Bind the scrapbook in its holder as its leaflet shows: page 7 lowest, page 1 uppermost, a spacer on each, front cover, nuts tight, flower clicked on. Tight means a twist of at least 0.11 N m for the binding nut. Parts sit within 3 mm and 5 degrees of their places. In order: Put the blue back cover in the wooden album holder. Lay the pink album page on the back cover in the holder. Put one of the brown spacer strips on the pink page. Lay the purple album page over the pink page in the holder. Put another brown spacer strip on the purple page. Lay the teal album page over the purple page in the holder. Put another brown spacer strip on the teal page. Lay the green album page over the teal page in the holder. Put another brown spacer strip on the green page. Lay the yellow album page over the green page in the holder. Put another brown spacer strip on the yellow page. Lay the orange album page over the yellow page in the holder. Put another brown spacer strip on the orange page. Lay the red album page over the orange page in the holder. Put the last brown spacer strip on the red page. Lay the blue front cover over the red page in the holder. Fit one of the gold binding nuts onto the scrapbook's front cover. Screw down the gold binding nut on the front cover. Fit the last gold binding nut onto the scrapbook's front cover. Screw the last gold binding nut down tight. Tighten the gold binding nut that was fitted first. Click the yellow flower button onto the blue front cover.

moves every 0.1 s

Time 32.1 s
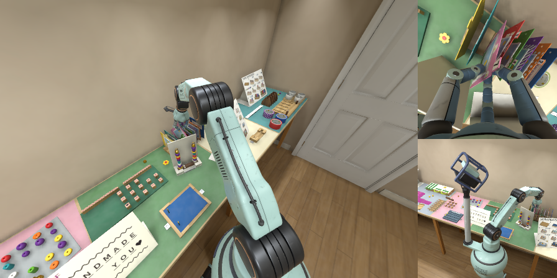C542 R455631426480597516566501575004t500486647i508504647m494504647e501543340

R497441506501500500500
R502442503502499502500
R513449497504496506500
R522457493506492510500
R527465490507486513500
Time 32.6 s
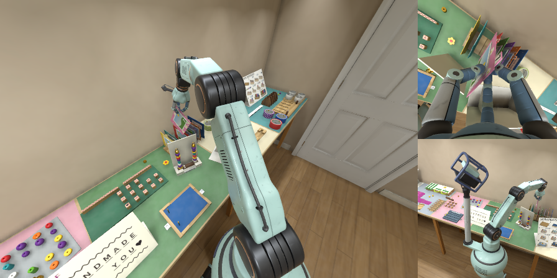C542 R457602427474594521563500578004t500486647i508504647m494504647e507533332

R527473489508481514500
R524480491508477516500
R521484492508476519500
R518487492507477523500
R518488490507479528500
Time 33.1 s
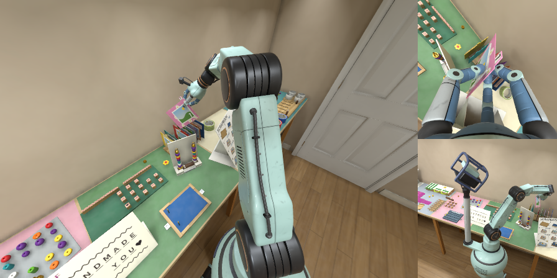C542 R469588421435574515525502597004t500486647i508504647m494504647e521525327

R516490489506485532500
R515492489506491536500
R514495490505496538500
R513498491505499539500
R513500494504500539500
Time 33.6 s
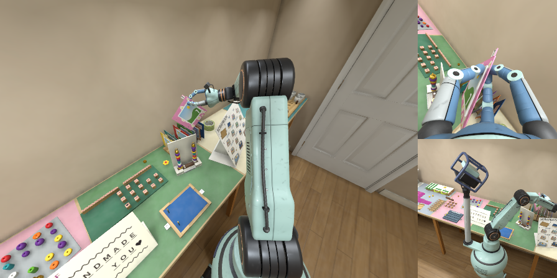C542 R476581415402518510510501599004t500486647i508505647m495504647e531529333

R513502497504500537500
R512503499503500528500
R510503499502500518500
R505502499501500510500
hold
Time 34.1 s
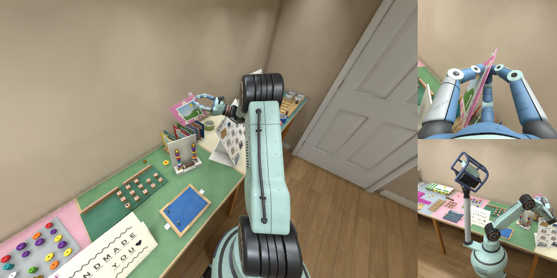C542 R482581415404475511512500599004t500486647i508505647m495504647e533539344

hold
hold
hold
hold
hold
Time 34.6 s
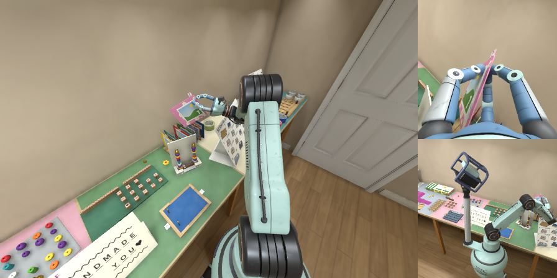C542 R482581415404473511511500599004t500486647i508505647m495504647e533539344

R499500499
hold
hold
hold
Rt500507497i493496496m507495496
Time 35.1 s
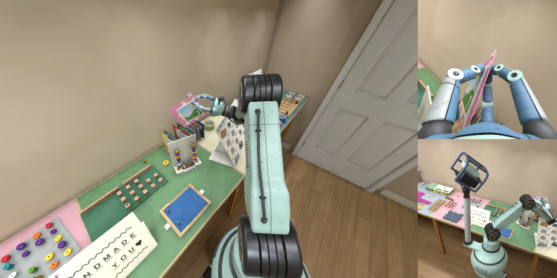C542 R482581414404473511511500599004t500486647i508505647m495504647e533539344

R500499499t500512494i487492492m513491491
R502496493496499501500t500516491i481489487m519488486
R504492483492497503500
R505492469485495505500
R506495458478494505500t500515492i482490487
